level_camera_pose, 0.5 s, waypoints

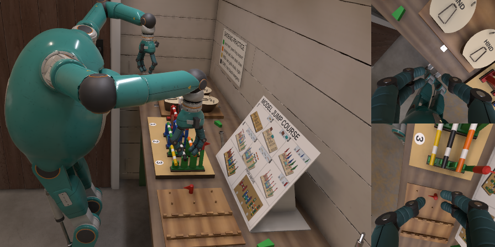R 53 543 957, -1 100 2, 90 0 44, 26, tips 0 -22 145, 12 21 146, -12 21 147. L -149 496 1647, 1 100 0, 80 -1 -60, 28, tips 0 23 145, 12 -22 146, -12 -22 147. Base. Camera 685, 4 42 90, 100 -9 0
R513636489499600502590500544026t500500500i500500500m500500500 L463624662501600500580499440028t500500500i500500500m500500500 B500500500

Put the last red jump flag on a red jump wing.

R518643482500600500593500463026t500499501m500501500 Lt500501500
